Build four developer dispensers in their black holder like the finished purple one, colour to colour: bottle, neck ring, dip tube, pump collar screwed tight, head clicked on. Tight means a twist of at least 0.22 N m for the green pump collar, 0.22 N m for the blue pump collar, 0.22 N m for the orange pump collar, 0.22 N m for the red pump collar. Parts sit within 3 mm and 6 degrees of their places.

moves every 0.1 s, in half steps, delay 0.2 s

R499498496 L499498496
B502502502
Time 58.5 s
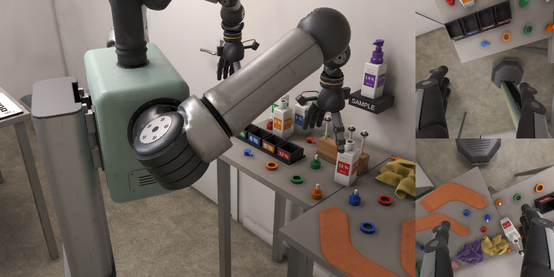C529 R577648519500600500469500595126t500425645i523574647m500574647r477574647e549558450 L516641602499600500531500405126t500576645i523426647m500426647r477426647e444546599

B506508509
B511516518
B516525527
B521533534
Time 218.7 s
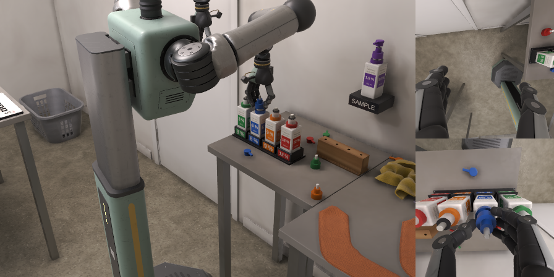C529 R545674633501600500442500582031t500477645i523520646m500526647r477520646e560575565 L490641711499600499547500412126t500576645i523426647m500426647r477426647e420546695

R497500497500608500500t500507498i500499500m500491498r500499500e497498503
R497500497500610500500t500509498i500497500m500490498r500497500
R497500497500604500500e504518500
R499500496500588500500
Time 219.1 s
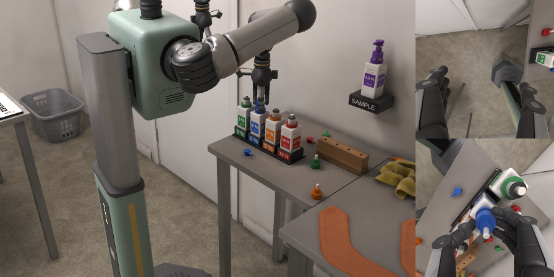C529 R545674633500600500520500598031t500477645i523520646m500525647r477520646e560576565 L490641711499600499547500412126t500576645i523426647m500426647r477426647e420546695

R499500498500566500500t500505499i500500499m500493499r500500499
R499498498500538500500t500501500i500501500m500498500r500501500
R499498498500514500500t500499500m500500499r500502500
R499500496500504500500m500500499
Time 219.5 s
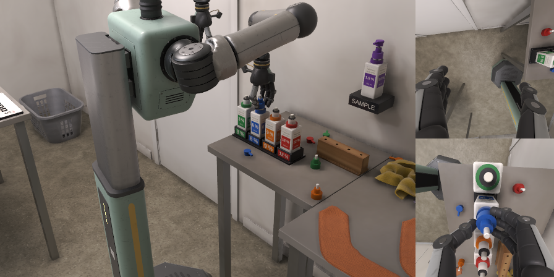C529 R545674633500600500572500570031t500478645i523518645m500526647r477518645e562580565 L490641711499600499547500412126t500576645i523426647m500426647r477426647e420546695

Rt500499499i500502500m500501499r500502500
Rt500499499i500502500m500501500r500502500
Rt500496499i500504500m500503500r500504500
Rt500491500i500508500m500506500r500509500
R499498498t500493500i500508501m500505500r500508501
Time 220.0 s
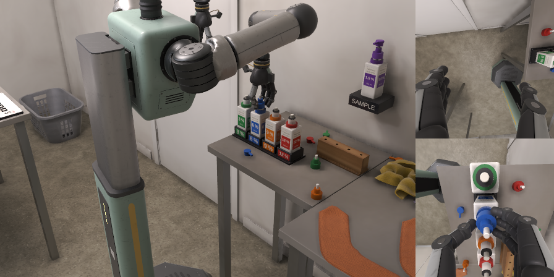C529 R545674633500600500574500567034t500476645i523520646m500528647r477520646e562580565 L490641712499600499547500412126t500576645i523426647m500426647r477426647e420546695

Rm500502500
Rm500499500
Ri500502500m500498500
Rm500498500r500501500
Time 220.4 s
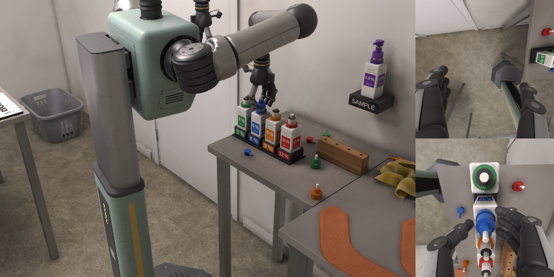C529 R545674633500600500574500567045t500469645i523528646m500532647r477528646e562580565 L490641712499600499547500412126t500576645i523426647m500426647r477426647e420546695

hold
R499498496502496499500
R499498496502476499500
R500498496500450500500
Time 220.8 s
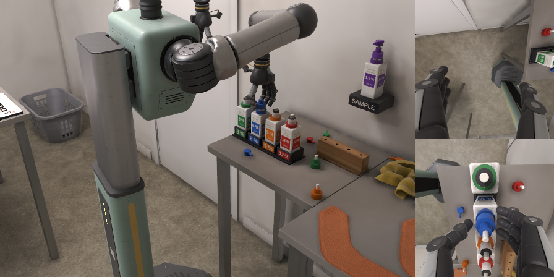C529 R545674633500600500574500568044t500469645i523530646m500531647r477530647e562580565 L490641712499600499547500412126t500576645i523426647m500426647r477426647e420546695

R500500496500420500500e488474509
R499498498500398500500
R499498498500392500500
R499498496500392500500
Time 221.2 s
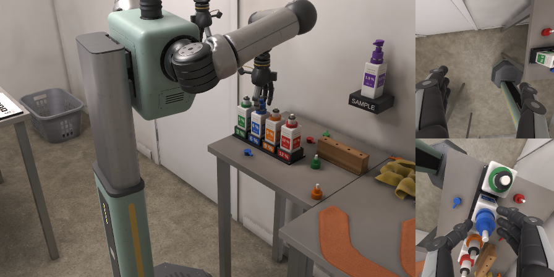C529 R545674633500600500535500594044t500469645i523530646m500530647r477530647e561577565 L490641712499600499547500412126t500576645i523426647m500426647r477426647e420546695

R500498496502392499500e487472505
R501498497502390499500
R501498497500390500500
R499498498500390500500e481472512
